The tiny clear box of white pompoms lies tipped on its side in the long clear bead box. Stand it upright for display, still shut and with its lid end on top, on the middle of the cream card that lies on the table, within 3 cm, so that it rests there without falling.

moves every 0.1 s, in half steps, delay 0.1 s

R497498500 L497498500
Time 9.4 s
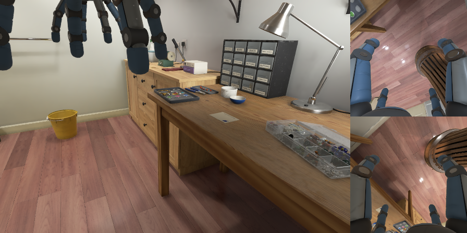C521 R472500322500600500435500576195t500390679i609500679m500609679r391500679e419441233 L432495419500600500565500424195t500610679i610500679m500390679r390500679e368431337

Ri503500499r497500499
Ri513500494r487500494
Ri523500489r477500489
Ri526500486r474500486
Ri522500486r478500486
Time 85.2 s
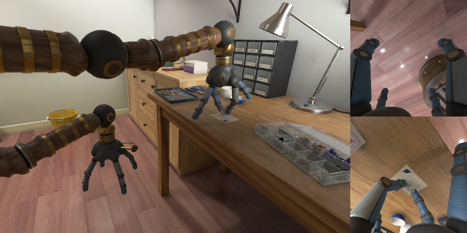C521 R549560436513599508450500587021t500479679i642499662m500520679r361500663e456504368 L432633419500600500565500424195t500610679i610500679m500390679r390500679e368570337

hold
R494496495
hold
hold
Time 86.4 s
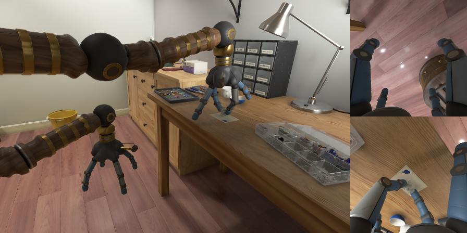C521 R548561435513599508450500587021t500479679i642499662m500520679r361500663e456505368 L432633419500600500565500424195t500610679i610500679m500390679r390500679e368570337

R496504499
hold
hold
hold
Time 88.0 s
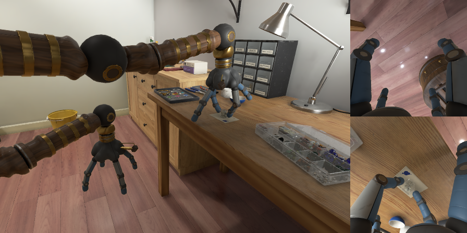C521 R548562435513599508450500587041t500470679i644499659m500531679r356500659e455506368 L432633419500600500565500424195t500610679i610500679m500390679r390500679e368570337

hold
hold
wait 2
R494494498
R494490498
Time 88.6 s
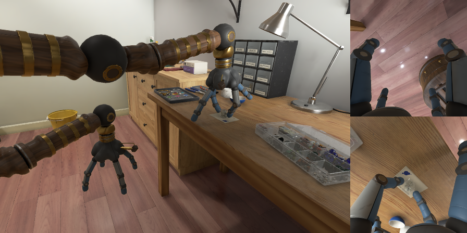C521 R548562435513599508450500587042t500470679i646500658m500531679r354500658e455506368 L432633419500600500565500424195t500610679i610500679m500390679r390500679e368570337

R496482499
R496470499
R493460496
R489454494
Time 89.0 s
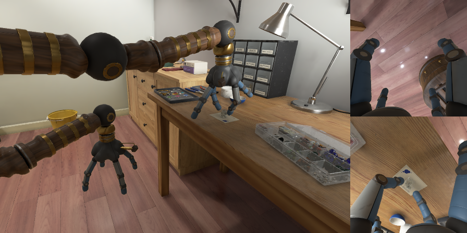C521 R548559435514599508450500587042t500470679i646500658m500531679r354500658e455505368 L432633419500600500565500424195t500610679i610500679m500390679r390500679e368570337

R491458495
R491468495
R493480496
R494490498
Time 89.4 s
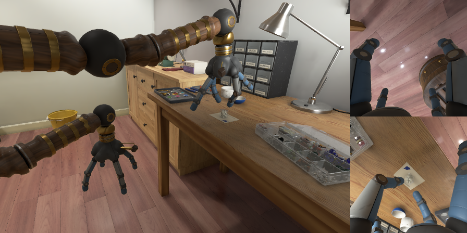C521 R547551435514599508450500587042t500470679i646500658m500531679r354500658e454503369 L432633419500600500565500424195t500610679i610500679m500390679r390500679e368570337

hold
hold
R500498484500502500500
R503498468500504500500e496518499
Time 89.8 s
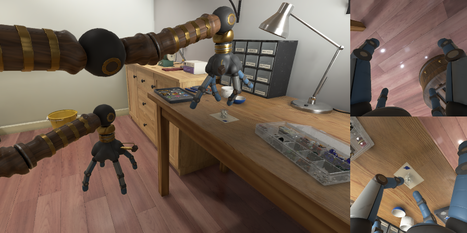C521 R547550435513599508450500587042t500470679i646500658m500531679r354500658e454503369 L432633419500600500565500424195t500610679i610500679m500390679r390500679e368570337

R508498447501506498500e490538502
R512498429500508497500
R518498416498510499500
R520498410498512499500
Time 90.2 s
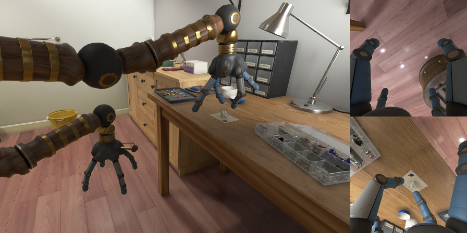C521 R549550424515599508454500589042t500470679i646500658m500531679r354500658e452512370 L432633419500600500565500424195t500610679i610500679m500390679r390500679e368570337

R521500406500512497500
R520502407498512499500
R523504410498512499500
R524506411498512499500e515522476
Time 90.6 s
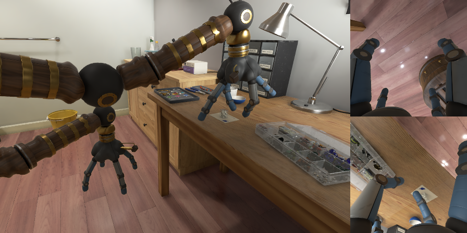C521 R554550404517598507462500592042t500470679i646500658m500531679r354500658e453522366 L432633419500600500565500424195t500610679i610500679m500390679r390500679e368570337

R526514412498514499500e515520476
R529514415500514497500
R529518415500512497500
R528518419500512497500
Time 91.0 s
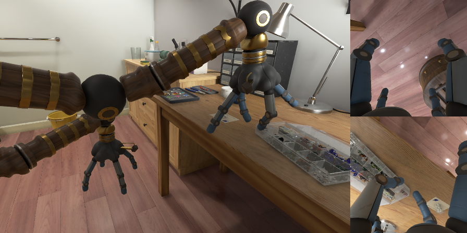C521 R561553385519598506471500596042t500470679i646500658m500531679r354500658e455528360 L432633419500600500565500424195t500610679i610500679m500390679r390500679e368570337

R528520432498510499500
R525524451500506500500
R523524469500504500500
R520522485
